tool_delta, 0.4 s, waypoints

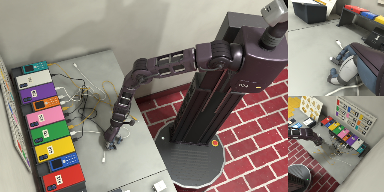R 41 1451 604, 29 90 -31, -73 0 -69, 16, tips 14 20 90, 14 60 92, 5 37 62, -8 34 55, -18 33 50. Base. Camera 1450, 11 84 53, 99 -12 0

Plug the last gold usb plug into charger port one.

R506491465496499510501i499500500m500499501r500500500l500501500 B500500500
